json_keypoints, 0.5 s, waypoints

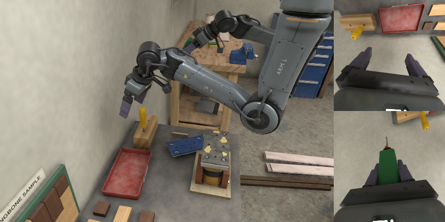R 532 -14 1215, 68 32 -66, -43 90 0, 46. L 466 372 1130, 36 10 -93, -28 96 0, 94. Base. Camera -82 817 1564, 55 -63 -55, -75 -66 0
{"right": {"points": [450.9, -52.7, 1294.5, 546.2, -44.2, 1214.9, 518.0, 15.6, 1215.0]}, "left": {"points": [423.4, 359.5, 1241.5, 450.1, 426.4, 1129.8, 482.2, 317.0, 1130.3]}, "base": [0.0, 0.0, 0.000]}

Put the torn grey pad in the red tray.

{"right": {"points": [450.6, -52.8, 1294.6, 543.9, -39.7, 1215.2, 519.9, 11.2, 1215.3]}, "left": {"points": [383.4, 269.7, 1158.8, 429.3, 328.8, 1049.0, 401.2, 218.9, 1037.3]}}
